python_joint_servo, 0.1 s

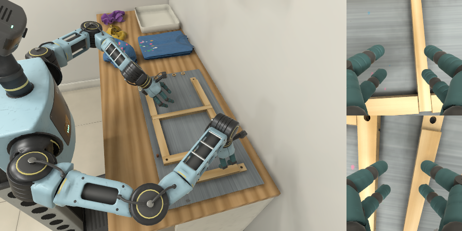R joints 71 33 -63 68 -114 88 -63, 620 -220 81, 17 6 -98, 6 -100 -5, 41, tips 19 -28 131, 19 29 131, -19 29 131, -19 -28 131. L joints 86 52 -97 124 -136 68 -16, 521 137 101, 63 -9 -77, -14 -99 0, 49, tips 19 33 131, 19 -33 131, -19 -33 131, -19 33 131. Torso joints 623. Base. Camera 300 -558 798, 23 63 -75, 94 -33 1
right.servo_j([1.234, 0.569, -1.094, 1.195, -1.982, 1.543, -1.103])
right.gripper.move(0.041)
right.move_thumb(0.019, -0.028, 0.131)
right.move_index(0.019, 0.029, 0.131)
right.move_middle(-0.019, 0.029, 0.131)
right.move_ring(-0.019, -0.028, 0.131)
left.servo_j([1.501, 0.909, -1.697, 2.156, -2.375, 1.185, -0.275])
left.gripper.move(0.049)
left.move_thumb(0.019, 0.033, 0.131)
left.move_index(0.019, -0.033, 0.131)
left.move_middle(-0.019, -0.033, 0.131)
left.move_ring(-0.019, 0.033, 0.131)
torso.move(0.623)
base.move(0.000, 0.000, 0.000)

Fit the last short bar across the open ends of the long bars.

right.servo_j([1.287, 0.453, -1.125, 0.912, -1.970, 1.621, -1.139])
right.move_thumb(0.019, -0.029, 0.131)
left.servo_j([1.497, 0.938, -1.702, 2.158, -2.378, 1.140, -0.319])
left.move_ring(-0.019, 0.034, 0.131)
